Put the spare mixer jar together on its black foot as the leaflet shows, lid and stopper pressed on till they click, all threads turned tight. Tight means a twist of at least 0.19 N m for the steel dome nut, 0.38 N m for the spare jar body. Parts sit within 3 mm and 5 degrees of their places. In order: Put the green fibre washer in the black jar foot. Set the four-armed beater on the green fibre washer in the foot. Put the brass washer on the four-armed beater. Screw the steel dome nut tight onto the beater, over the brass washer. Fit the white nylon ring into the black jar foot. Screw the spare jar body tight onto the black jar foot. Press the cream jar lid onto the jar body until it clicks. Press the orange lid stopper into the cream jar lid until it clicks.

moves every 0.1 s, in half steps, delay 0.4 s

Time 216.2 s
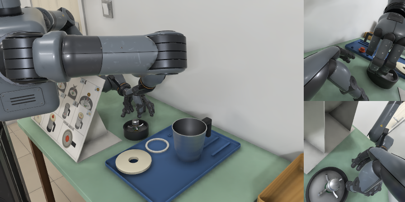C527 R477637496499600499431500572040t517519623i526575625m506577624r487540567e505550402 L479648512502557418400508504096t517514621i529394623m506393624r487460567e398560567

R500496460e503488468 L512480545
R499500464e501494470 L511482537
R499502472e500496478 L508488527
R499500484e499498486 L505492514
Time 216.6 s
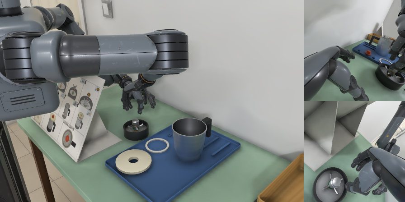C527 R476632491500600500423500564042t517517623i526576625m506576625r487540567e506548397 L481645524502557418400508503096t517513622i529394623m506393624r487460567e398556568

Re500498498 L502496504
hold
hold
hold
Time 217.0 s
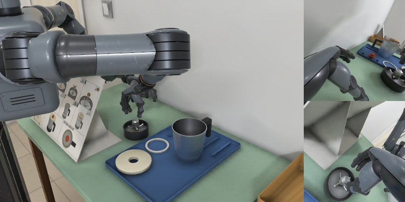C527 R476632483500600500423500564042t517517623i526576625m506576625r487540567e506546391 L483641531502557418400508503096t517513622i529394623m506393624r487460567e399553568

L500500500
hold
hold
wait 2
R502504496t500504500i500498500m500498500r500500499
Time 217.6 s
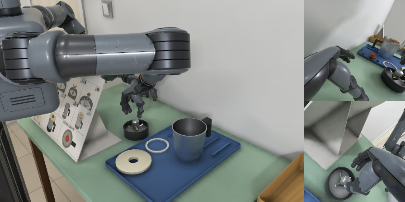C527 R476631483500600500423500564042t517517623i526576625m506576625r487540567e506545390 L483641532502557418400508503096t517513622i529394623m506393624r487460567e399553568

R505506492t500501500i500499500m500499500r500501500
R505506492t500504500i500498500m500498500
R505506492t500499500i500501500m500501500r500500501
R503508494
R500510498i500501500m500501500
R500510500
R500510500
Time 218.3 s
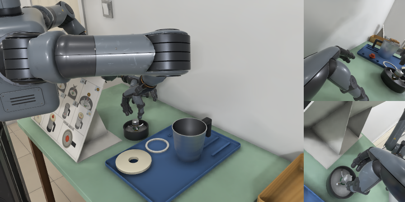C527 R477633482500600500423500564038t517520623i526574625m506574625r487541567e506546389 L483641532502557418400508503096t517513622i529394623m506393624r487460567e399553568

R500512500
R500512500
R500510500
R500510500
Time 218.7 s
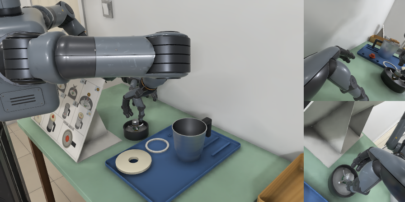C527 R478635482500600500423500564040t517519623i526575625m506575625r487540567e506547389 L483641532502557418400508503096t517513622i529394623m506393624r487460567e399553568

R498510498
R500510498
R500510500
R500510500
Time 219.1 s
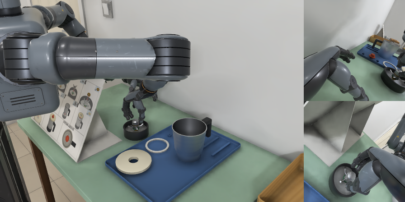C527 R478637482500600500423500564040t517519623i526575625m506575625r487540567e506549390 L483641532502557418400508503096t517513622i529394623m506393624r487460567e399553568

R500506500
R500502500
hold
hold
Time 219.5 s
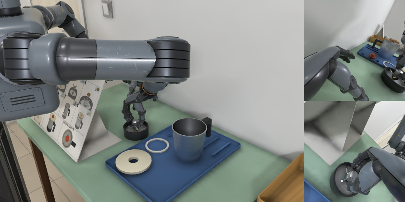C527 R478639482500600500423500564040t517519623i526575625m506575625r487540567e506550390 L483641532502557418400508503096t517513622i529394623m506393624r487460567e399553568

Rt500504500i500496500m500495500
Rt500510500i499490500m500490500
Rt500511500i499488500m500488500
Rt500510500i500495500m500495500
Rt500503500i500495500
Rt500502499i500497499m500497498r500500499
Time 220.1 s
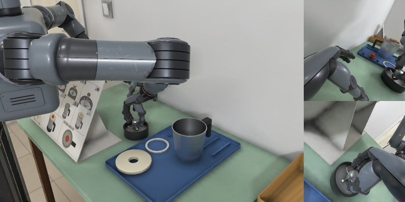C527 R478640482500600500423500564038t517519623i526574625m506574625r487540567e506550390 L483641532502557418400508503096t517513622i529394623m506393624r487460567e399553568

Rt501509497i500494498m500493497r500500497
Rt501512496i500494498m500492497
Rt501511497m500494498r500500497
Ri500494499m500493498r500500497
Rr500500497
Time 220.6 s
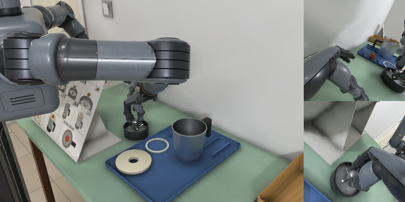C527 R478640482500600500423500564020t517528623i525564625m506566625r487540567e506550390 L483641532502557418400508503096t517513622i529394623m506393624r487460567e399553568

Rr500500497
hold
Rt501511497r500500497
hold
R500500500500496500500
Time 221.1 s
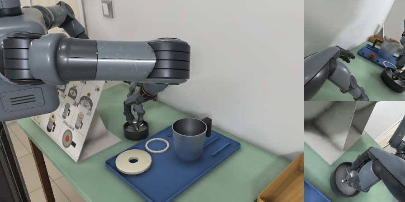C527 R478640482500600500423500564019t517528623i525563625m506565624r487540562e506551390 L483641532502557418400508503096t517513622i529394623m506393624r487460567e399553568

R500498500500490500500r500501498e499502506
R500494502500482502500e501500512
R500494504500476502500t501512497r500501499
R501492508500474500500t501514496i499493497m500492497r500502499
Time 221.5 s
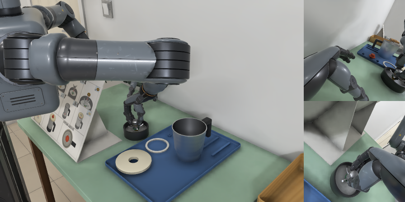C527 R478640482500600500423500563019t517528623i525563625m506564625r487540558e506551390 L483641532502557418400508503096t517513622i529394623m506393624r487460567e399553568

R501490512500474500500t501516496
R501492514500472500500t501517495i499492497
R502494518500472500500m500491497
R502494522500472500500
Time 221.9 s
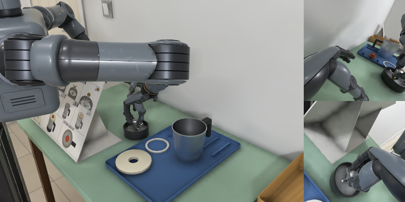C527 R478640482499600500414499551019t517528623i525563625m506564625r487541557e506552393 L483641532502557418400508503096t517513622i529394623m506393624r487460567e399554568

R502494526500472500500
R503496528500474498500
R503496528500474498500e489506551
R503498528500472500500e485508553
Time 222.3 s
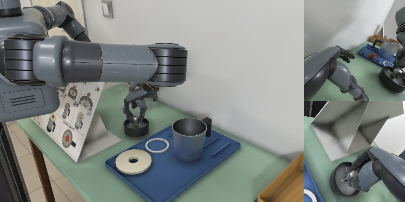C527 R478639486499600500405499532018t517529623i525563624m506564625r486543556e505555399 L483641532502557418400508503096t517513622i529394623m506393624r487460567e399553568

R503498530500472500500e483508555
R503498530500474500500e481510552
R505498531500474498500e479508550
R505498529500472498500e477504554
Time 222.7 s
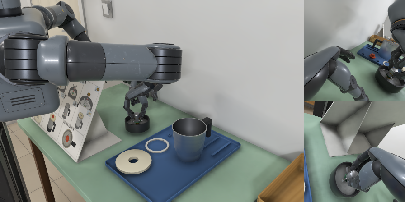C527 R479638492500600500401499511018t517529623i525563624m506564625r486543556e503558409 L483641532502557418400508503096t517513622i529394623m506393624r487460567e399553568

R502498524500472500500e475504552
R502498522500474500500e473504548
R502500520500474498500e474504544
R502500516500472498500e472504540
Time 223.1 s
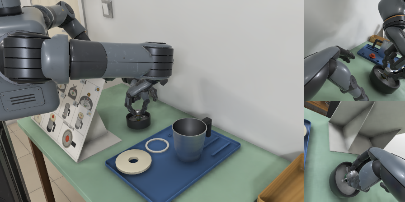C527 R480638499499600500400499490018t517529623i525563624m506564625r486543556e499560421 L483641532502557418400508503096t517513622i529394623m506393624r487460567e399553568

R501500510500472500500e475502536
R501502508500476500500
R501504506500482498500
R500504504500488498500
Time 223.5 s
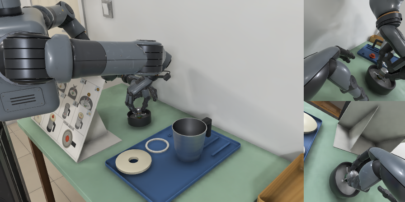C527 R480639503499600500404499472018t517529623i525563624m506564625r486543556e493561432 L483641532502557418400508503096t517513622i529394623m506393624r487460567e399553568

R500502500
hold
hold
hold
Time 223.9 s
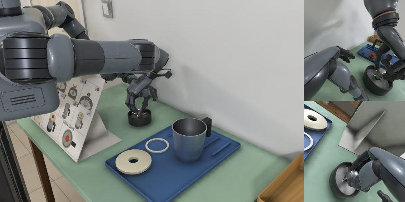C527 R481640505500600500411500454018t517529623i525563624m506564625r486543556e488562439 L483641532502557418400508503096t517513622i529394623m506393624r487460567e399553568

R500500500 L499514488
L496530474
R498502500 L497534464498502498500
R498502500 L498532458
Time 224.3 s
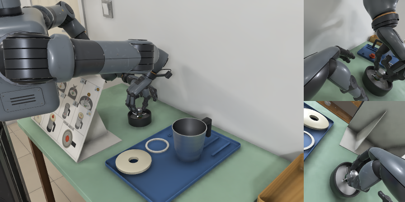C527 R481640505500600500412500453018t517529623i525563624m506564625r486543556e487563439 L483641532502557418400508503096t517513622i529394623m506393624r487460567e399553568

L496526451
L496518451500500500500
L498510460
R500502500 L498504474e508504499
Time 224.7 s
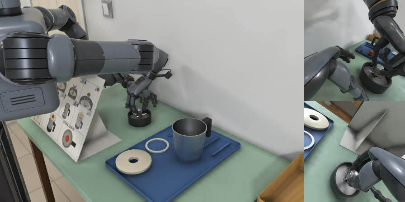C527 R481640505500600500412500453018t517529623i525563624m506564625r486543556e487563439 L483646527502556417400509504096t517513622i529394623m506393624r487460567e400557568

L499502486e504496500
hold
hold
hold
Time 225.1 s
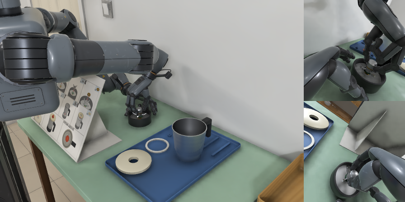C527 R481640505500600500412500453018t517529623i525563624m506564625r486543556e487563439 L482651516502556417400509504096t517513622i529394623m506393624r487460567e401561567

Rt503517495i499493498m500491496
L498500496
L499500492
L501500492
L501500492
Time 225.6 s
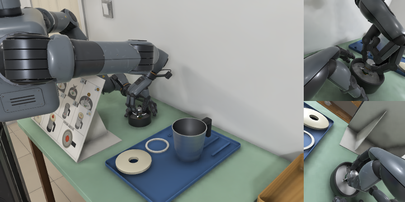C527 R481640505500600500412500453018t517529623i525563624m506564625r486543556e487563439 L482651515502556417400509504096t517513622i529394623m506393624r487460567e402561567

L499500492
L499498492
L501498492
L501500490
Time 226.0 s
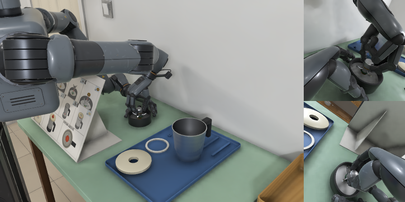C527 R481640505500600500412500453018t518529623i525563624m506564624r486543556e487563440 L482651514502556417400509504096t517513622i529394623m506393624r487460567e402561567

L499500490
L499500492
L499500492
L499500490
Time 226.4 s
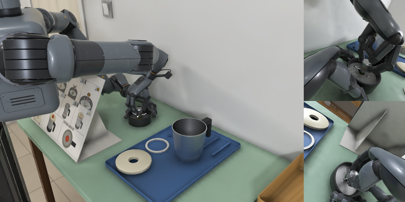C527 R481640505500600500412500453018t518529623i525563624m506564624r486543556e487563440 L482651512502556417400509504096t517513622i529394623m506393624r487460567e401562567

L499500490
L499500492
R500498500 L500500500
Rt501516495 Lt501499501i500502501
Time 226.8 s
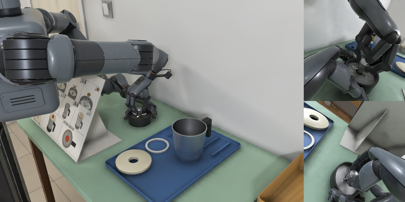C527 R481640505500600500412500453018t518529623i525563624m506564624r486543556e487563440 L482651510502556417400509504096t517513622i529393623m506393624r487460567e401562567

hold
hold
hold
Li500503500
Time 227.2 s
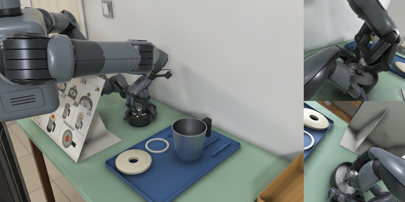C527 R481640505500600500412500453018t518529623i525563624m506564624r486543556e487563439 L482651509502556417400509504096t517514621i529393623m506393624r487460566e401562567

hold
Lt499500500i500502500
Li500502501
Li500504502
Li499506502
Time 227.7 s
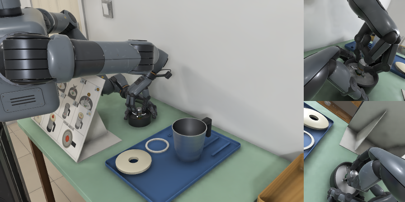C527 R481640505500600500412500453018t517529623i525563624m506564624r486543556e487563439 L482651509502556417400509504096t517512622i529394623m506393624r487460567e401562567

Li499508502
Li499508502
Li499508502
Li499508502
Lt501500500i499509502
Li499509502
Li499510502
hold
Li499509502
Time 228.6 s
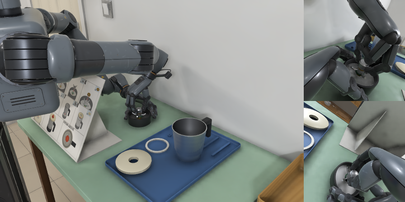C527 R481640505500600500412500453018t517529623i525563624m506564624r486543556e487563439 L482651510502556417400509504096t517513622i529399625m506393624r487460567e401562567

hold
Lt500498500
hold
Rt500516495
Lt500498501
hold
Lt500496501
Lt500495501
hold
Lt500495501
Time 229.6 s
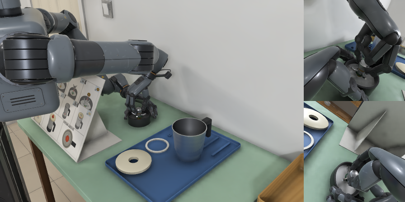C527 R480640505500600500412500453018t517529623i525564624m506565625r486543556e487563439 L482651510502556417400509504096t517514621i528401625m506393624r487460567e401562567

Li499510502
R502502500 L498502498
L500502496i499510502
L499502494
L499502492
R502502500 L499504490
L499504488
L497502488
R500498500 L500502500
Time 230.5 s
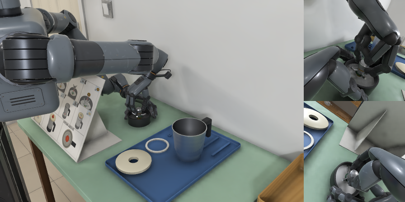C527 R480640505500600500412500453018t517530623i525564624m506565625r486543556e487563439 L482651509502556417400509504096t517512622i528400625m506393624r487460567e401562567

L500502502
hold
hold
hold
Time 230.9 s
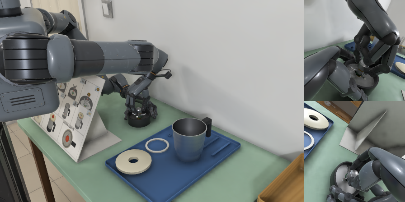C527 R481640505500600500412500453018t517530623i525564624m506565625r486543556e487563439 L482650509502556417400509504096t516512622i528400625m506393624r487460566e401562567

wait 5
L498502498
R500500500t502525491i499487496m500486494r500500501
R500502500t503533486i499482494m500481492
Rt503533485m500481491
Rt504534484i499481493m500480491
hold
Rr500500499
hold
hold
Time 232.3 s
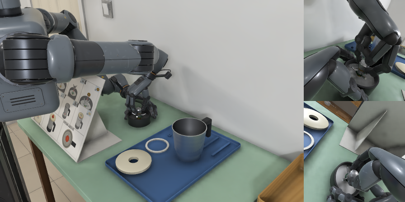C527 R481640505500600500412500453016t517531623i525563624m506564624r486543557e487563439 L482651509502556417400509504096t517512622i528400625m506393624r487460567e401562567

Lt500491503i499505502m500504500
Lt500492502i500501500m500510500
Lt500490502m500501500
Lt500482503i499510502m500502501r500500498
Lt500474504i499515503m500504502r500500497
Lt501470503i499518503m500509501
Li499517503r500500497
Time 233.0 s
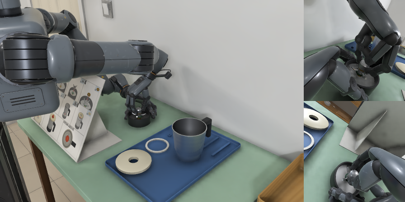C527 R481640505500600500412500453016t517531623i525563624m506564624r486543556e487563439 L482651510502556417400509504096t517512622i529396624m506400624r487460567e401562567

Lt502470503i499515503r500500497
Li499515503r500500497
hold
Lr500500497
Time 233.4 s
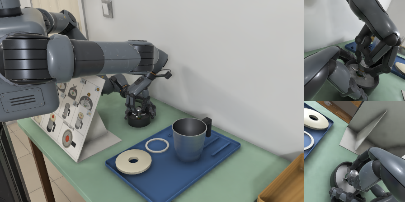C527 R480640505500600500412500453016t517530623i525563624m506564624r486543556e487563439 L482650510502556417401509504094t516510622i529397624m506403626r487460564e401562567

hold
hold
R500502502500514500500 Li498516503r500499498
R500502500500528500500
R500502500500532500500
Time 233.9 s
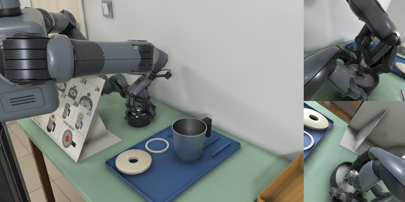C527 R480640505500600500412500453016t517530623i525563624m506564624r486543556e487563439 L482650510502556417401509504094t516510622i529397624m506403626r487460560e401562567

R500502502500532500500 Lt503471503i498516503r500498499
R500502502502532500500
R500502502502532500500e521496474
R502502504500526500500
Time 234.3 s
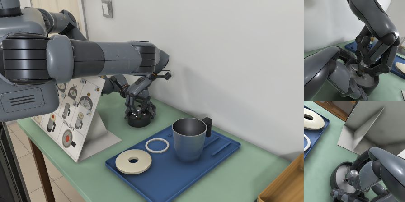C527 R480640505500600500407500462017t516530623i525563624m506564625r486543556e489563437 L482650510502556417401509504094t516510622i529397624m506403626r487459557e401562567

R501502506500518500500t507535484i499486494
R501500506502514500500
R501500506502512500500
R501502506502512500500
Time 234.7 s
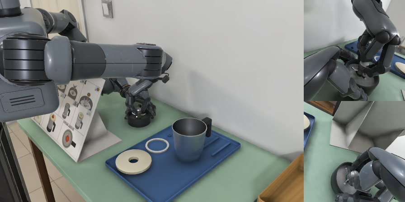C527 R480640504500600500401500484016t515530623i525560624m506565625r486543556e493563431 L482650510502556417401509504094t516510622i529397624m506403626r486457556e401562567

R501500506500512500500
R502498500500500500500t508535484i499487495 L502500500500500500500t505471503i498516503
hold
Rt509535484m500478489 L500502500
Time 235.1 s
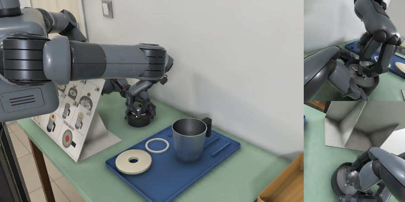C527 R480640504499600500400499495016t515530622i525560623m506565625r486543556e495563428 L482650510502556417401509504094t516510622i529397624m506403626r486457556e401562567

R500500502
L500502498
L500500500500500500500
hold
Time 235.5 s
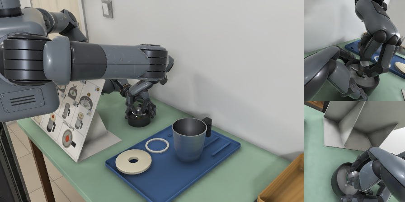C527 R480640504499600500400499496015t515530623i525559623m506565625r486543556e495563427 L482650510502556417401510505093t516510622i529398625m506403626r486457556e401562567

Lt506472503i498515502
Li498515502
Lt506473503i498513502
Lt503487503i499507502m500501500
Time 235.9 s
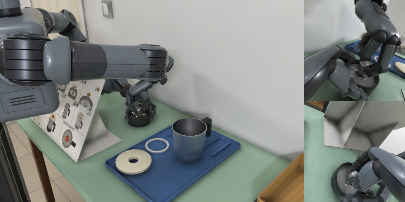C527 R480640504499600500400499496015t516530623i525559623m506565625r486543556e495563427 L482650510502556417401510505092t516510622i529398625m506403626r486457556e401562567

Lt499500500i500499500m500499500
Lt500501500
Lt500501500i500498499m500498500
Lt501501500m500498500
Lt501502499m500497500
Lt501503499i500498499m500493499r500502504
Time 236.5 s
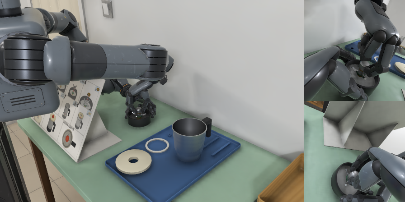C527 R480640504499600500400499496015t517530623i525559623m506565625r486543556e495563427 L482650511502556417401510505094t516511622i529398625m506403626r486457556e401562567

Lt501502500i500497499r500501505
Lt501500500i500496498m500495499r500501505
Lt501498501r500501506
Li500496499
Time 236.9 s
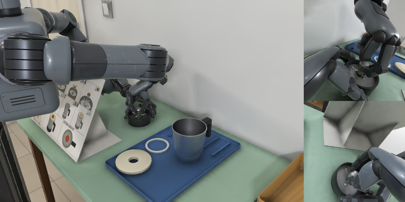C527 R480640505499600500400499496015t518531623i525559623m506565625r486543556e495563427 L482650510502556417401510505096t515513622i529397624m506401626r486457556e401562567

Lt500497501r500501504
Rt504534485i499488496
Lt500499500i500501500
hold
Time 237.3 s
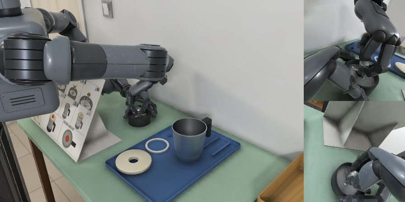C527 R480640505499600500400499496015t518531623i525559623m506565625r486543556e495563427 L482650510502556417401510505096t517515621i529395624m506394625r487459562e401562567

hold
hold
Lt500498501
Rt502533484i499487495
hold
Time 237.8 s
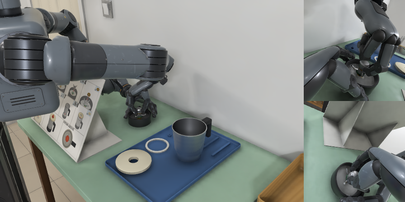C527 R480640504499600500400499496015t519531623i525560624m506564624r486543556e495563427 L482650510502556417401510505096t517513621i529394623m506393625r487460566e401562567

L500502496
L501504492500500502500t500495501i500503501m500501500
Lt500496502i499510502m500507500
Lm500512500
L500500496t501490503i500505501m500501500
Rt501533485 Lt501481505i500507502m500501501r500500498
Lt501472505i499512503m500505501r500500497
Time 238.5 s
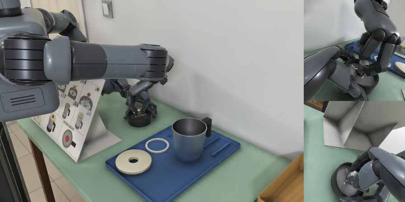C527 R481640504499600500400499497015t519531623i525560624m506564624r486543556e495563427 L482650510501556417401509505096t516514621i529396624m506394625r487460566e401562567

Lt501472504i499514503m500508501
Lt501474504i499516503r500500497
Li499517504m500508501r500500497
Li499517503
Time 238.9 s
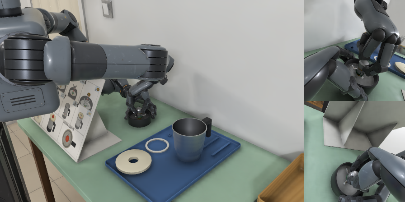C527 R481640504499600500400499497015t519531623i525560624m506564624r486543556e495563427 L482650510501556417401509505095t516510623i529397624m506400625r487460565e401562567

Lt503477503r500500497
Rt500533484
hold
Rt500535484 Lt504476504r500499498
R498500502500508500500t501537481i499485494m500477488
